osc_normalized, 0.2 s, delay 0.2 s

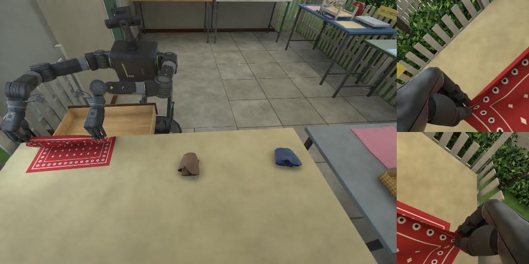R 702 -362 246, 13 0 -99, 99 -4 13, 0, tips 15 39 126, 21 51 126, 4 49 126, -13 47 122, -27 49 109. L 664 -51 246, 13 0 -99, -99 5 -13, 0, tips 15 -37 125, 21 -51 126, 3 -49 126, -12 -47 122, -28 -49 109. Base. Camera 1242 434 902, -69 -1 -72, -3 100 2

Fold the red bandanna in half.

[0.101, 0.013, -0.154, 0.000, 0.000, 0.000, 1.00, 0.000, 0.000, 0.000, 0.000, 0.000, 0.000, 0.000, 0.000, 0.000, 0.000, 0.000, 0.000, 0.000, 0.000, 0.000, 0.105, 0.014, -0.155, 0.000, 0.000, 0.000, 1.00, 0.000, 0.000, 0.000, 0.000, 0.000, 0.000, 0.000, 0.000, 0.000, 0.000, 0.000, 0.000, 0.000, 0.000, 0.000, 0.000, 0.000, 0.000]
